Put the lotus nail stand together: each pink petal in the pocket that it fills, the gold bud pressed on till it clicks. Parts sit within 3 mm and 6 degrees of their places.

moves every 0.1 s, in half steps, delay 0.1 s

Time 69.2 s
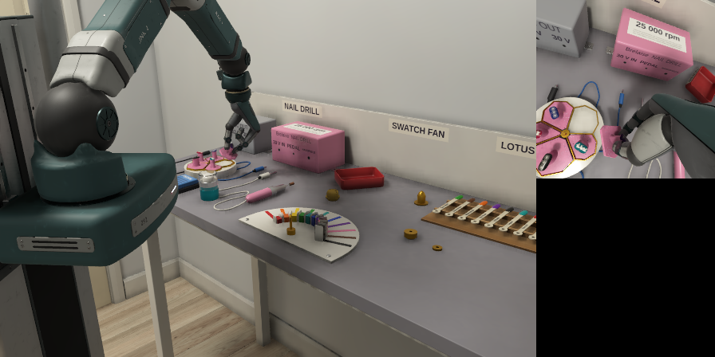C520 R471596583447584496580552531000t516537623i516558625m507545563e452491501

R486500526512448484500
R486502526512448484500
R486504526512448482500
R485504524511448480500
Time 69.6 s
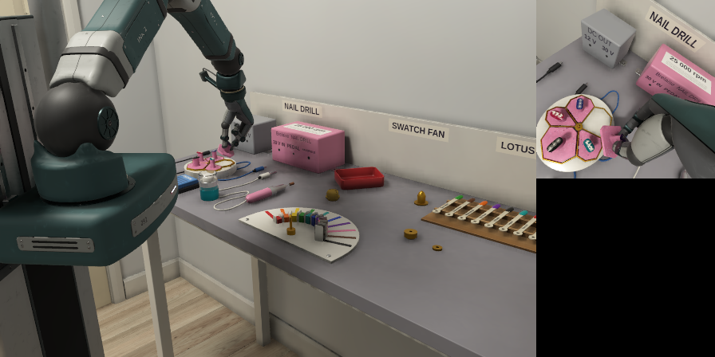C520 R469596588461591485566539564000t516537623i516558625m507545563e450492503

R485504524511448480500
R485502524511450478500
R483502525513450476500
R483504523511450476500
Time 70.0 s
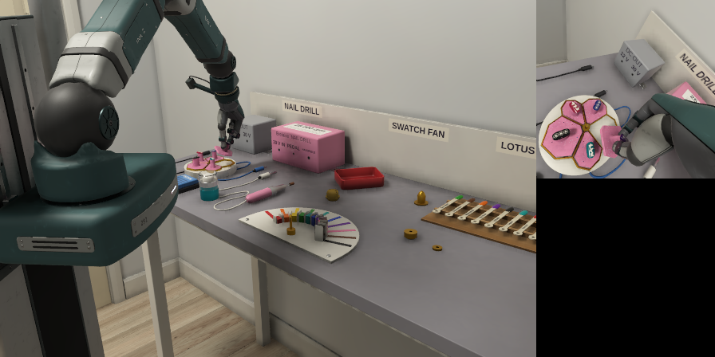C520 R467597594483597482540524588000t516537623i516558625m507545563e447493504

R485502520509454477500
R488502518509462478500
R492502511506474487500t502507498i501491497
R495500505503488493500
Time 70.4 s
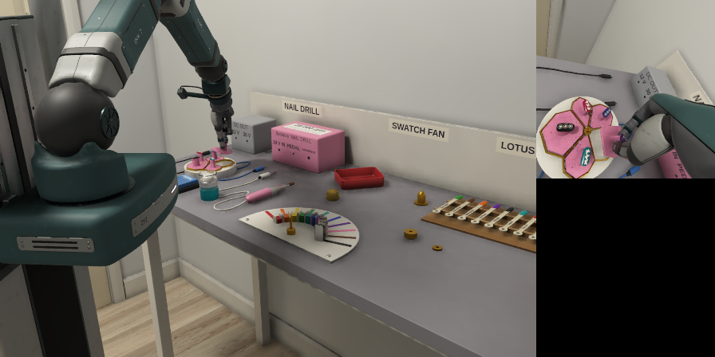C520 R465598598504599486513513598000t516537623i516558625m507545563e445493505

R496498503502496498500
hold
R500500498500500500500
hold
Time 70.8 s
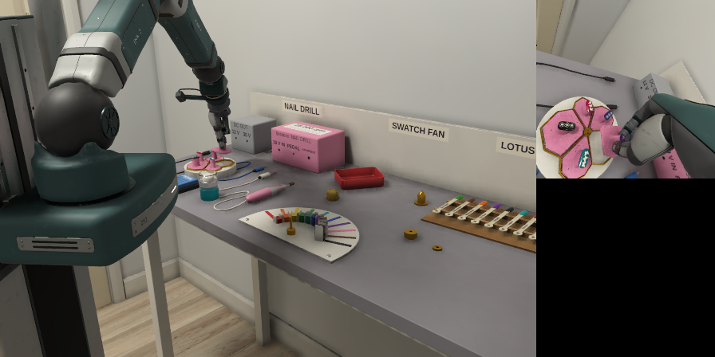C520 R464598598507599487510512599000t516537623i516558625m507545563e445493505

hold
R502506498504498497500
R503514495507496495500
R503522493507496495500
R501526496505496495500
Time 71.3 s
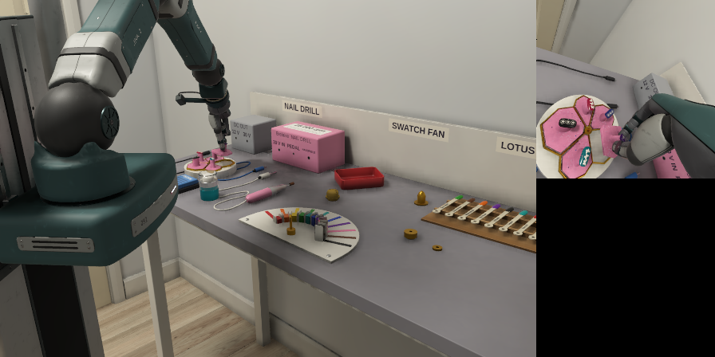C520 R465600598509599490508509599000t516537623i516558625m507545563e445493504

R500524498
R500520498
R500514498
R500508500
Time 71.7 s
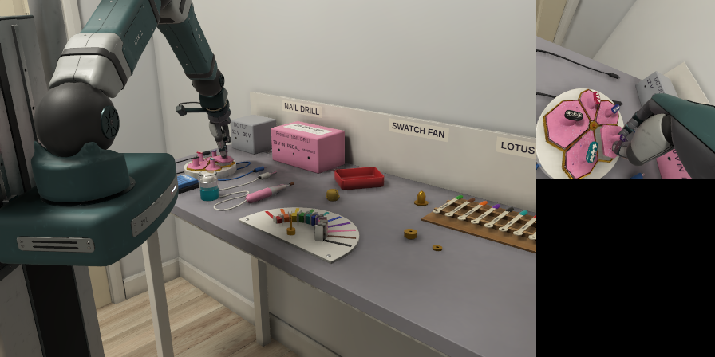C520 R465605598511599492507507600000t516537623i516558625m507545563e445495506

R500506500
R498506500
R498506500
R498504498
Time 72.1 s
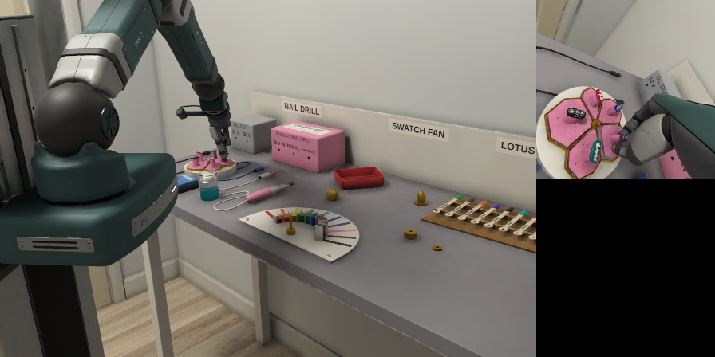C520 R465606598511599492507507600000t516537623i516558625m507545563e445496506

R498502498500500500500
hold
hold
Rt501503499i501495498
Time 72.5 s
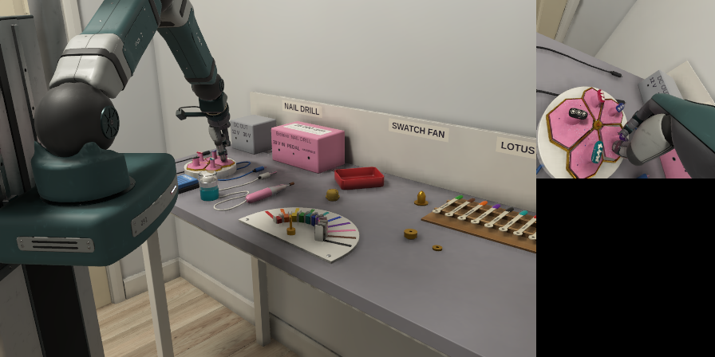C520 R465607598511599493507507600000t516537623i516558625m507545563e445496506

Rt500499500i500499500
Rt500498500i500502500
Rt500497500i500504500
hold
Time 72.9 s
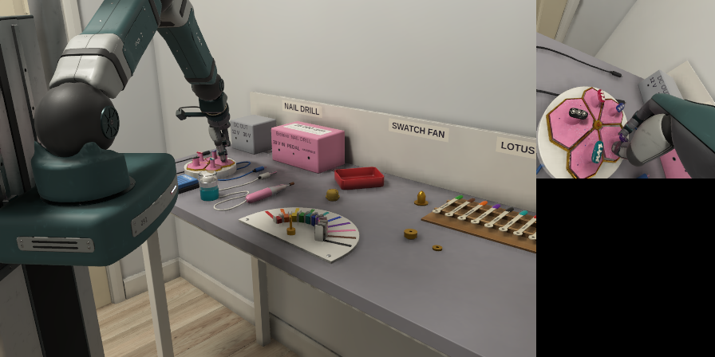C520 R465607598511599492507507600001t516536623i516559625m507545563e445496506

R500500500t500498500
Rt500497500m500499504
Rt499497501i499501501
R500496500t499497501i499501501m500499508
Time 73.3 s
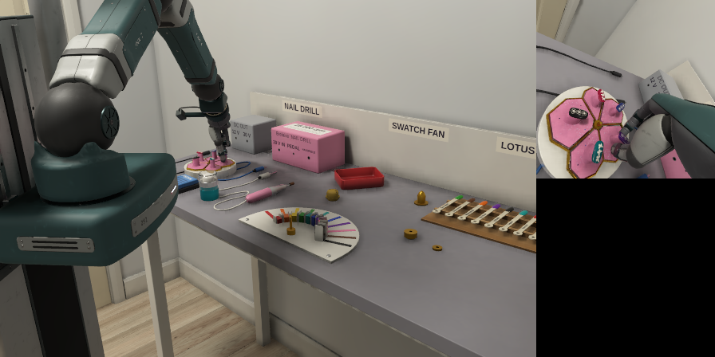C520 R465607598511599492507507600005t516533623i516563625m507544564e445496506

R500490500i499501500
R500480500t500498500
R500470498t500499500m499500502
R504466497m499500502
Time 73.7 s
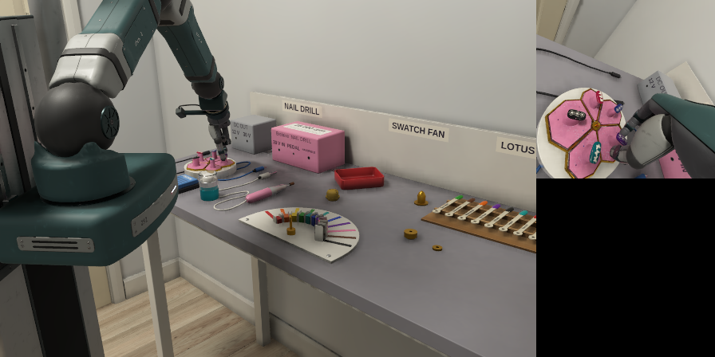C520 R465605598511599492507507600008t515530624i515564625m507543571e445495506

R509468493502504500500m500500502
R527474480503512504500m500500502
R553480462505520505500
R573482447505528507500
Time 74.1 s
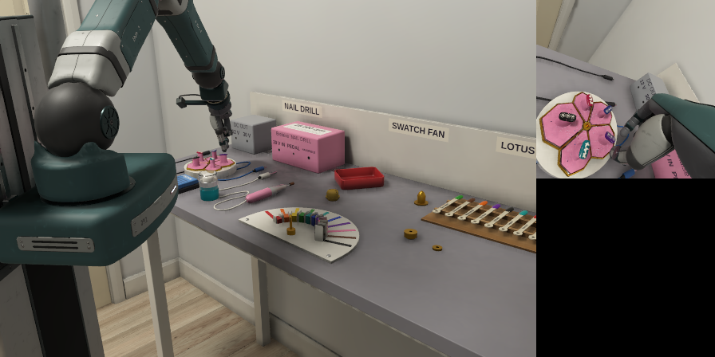C520 R467598596509599493511506599009t515529624i515564625m506543573e446490502

R590478436507536509500
R597474431510540511500
R601472429510540511500
R601470427509540509500
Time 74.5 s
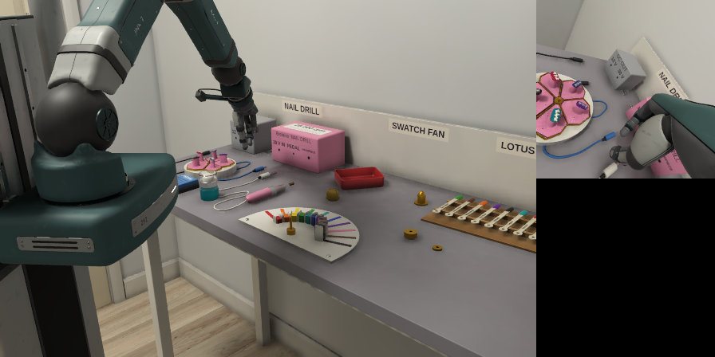C520 R485594583501600498535501594009t515529624i515564625m506543574e452483494

R601470427509540509500
R601472427509540509500
R603476427509540509500
R603484427511540506500
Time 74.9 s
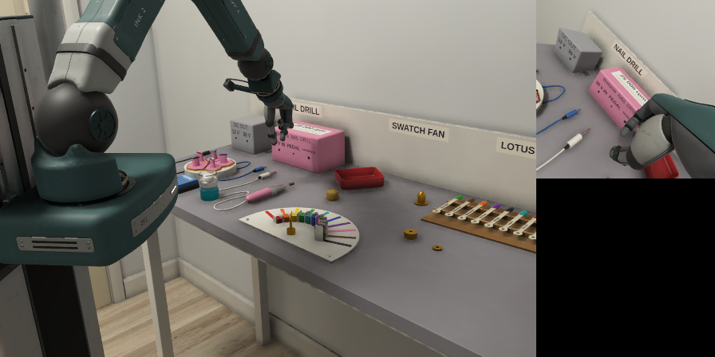C520 R506587568494600507562498579009t515529624i515564625m506543574e459477484

R601496427513540506500
R598512425511540506500
R600526425511540506500
R600536425513538506500
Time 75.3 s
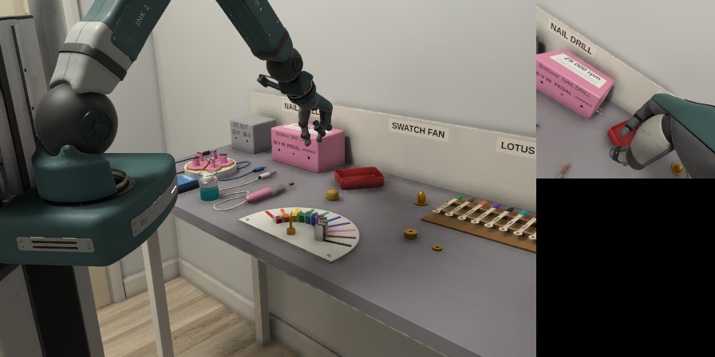C520 R529587551492598519585497553009t515529624i515564625m506543574e468477476

R600542425515538504500
R598544425515538504500
R598546425515538504500
R598544425515536504500
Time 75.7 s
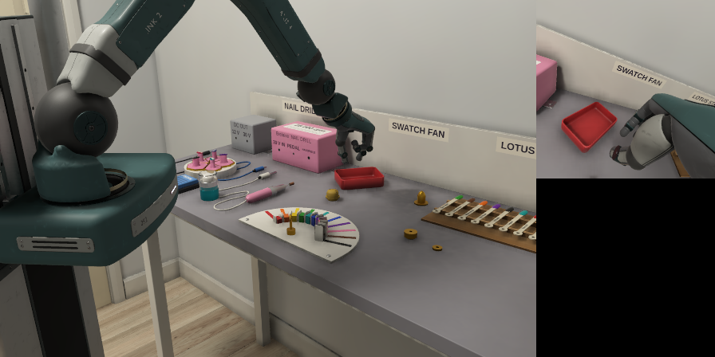C520 R551596537495595532597496526009t515529624i515564625m506543574e480484473

R598542423515536504500
R591536428514534502500
R582530436512530502500
R562520451510522501500
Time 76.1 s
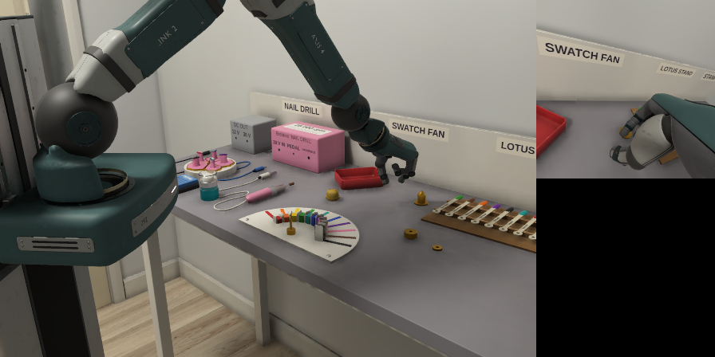C520 R569603524501591541600498502009t515529624i515564625m506543574e489491470

R536510469506512499500
R518504483502506500500
hold
hold
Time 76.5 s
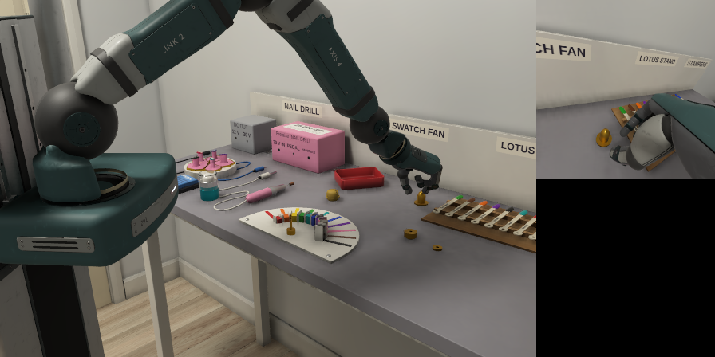C520 R578606517505589546600499491009t515529624i515564625m506543574e494495467

hold
R506502511500498498500t500495500i500505500
R512508527500496498500
R515516532500496500500t500496500i500504500
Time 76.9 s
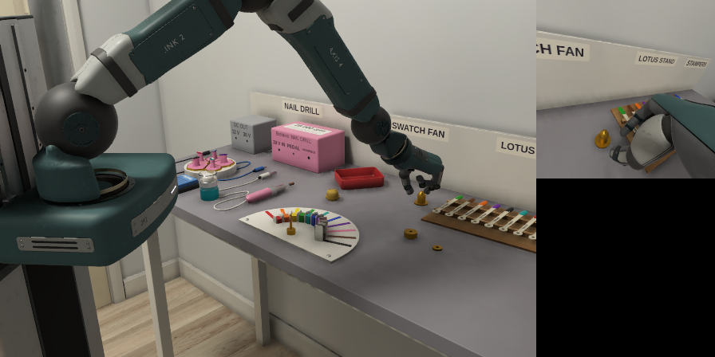C520 R579607518505589546600498492012t515527624i515566625m506543574e494497468

R513518531500496500500
R509520521
R506518513
R503514506
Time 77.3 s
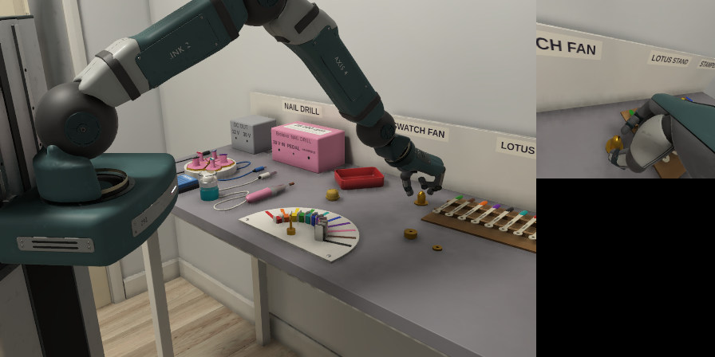C520 R581611524504589546600498494016t515525624i515569625m506543574e496503471

R500508502
R500504500
hold
hold
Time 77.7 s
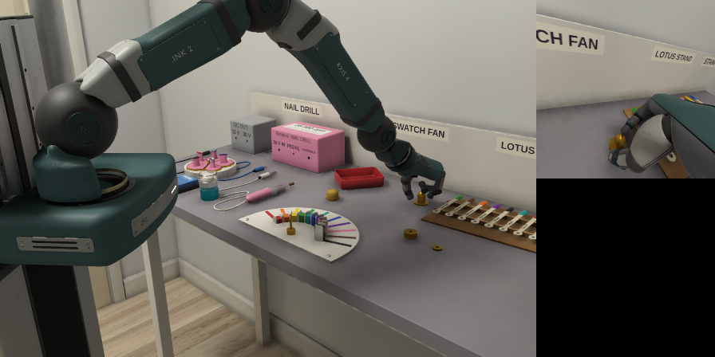C520 R582613525504589546600498494016t515525624i515569625m506543574e497504471

hold
Rt500505500i500496500
hold
Rt500505500i500496500
Rt500504500i500496500
Rt500504500i500496500
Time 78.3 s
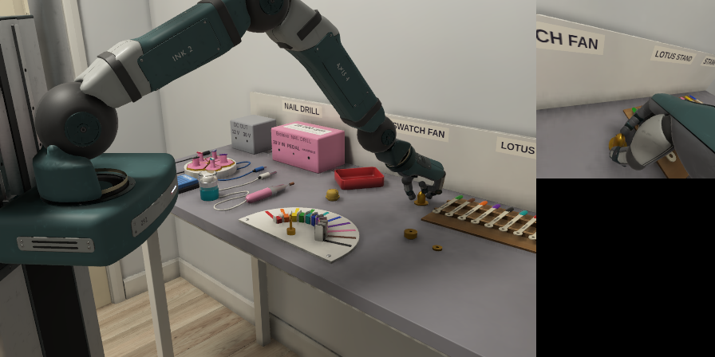C520 R582613525504589546600498494009t515530624i515565625m506543574e497504471

Rt500504500i500495500
R500494500t500504500i500495500
R500486500t500503499i500496499
R500476500t501508497i502492497m500500498
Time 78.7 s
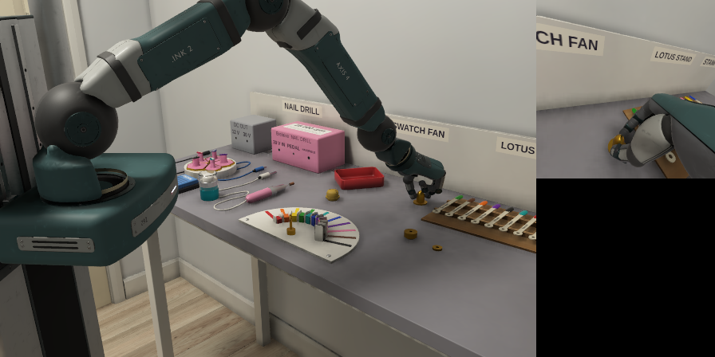C520 R582611525504589546600498494006t515532625i515562626m506543574e496503471

R500468500t501513495i502488495m500500497
R500466500m500500497
R498470498t501513496i501488496m500500497
R500480500m500500497
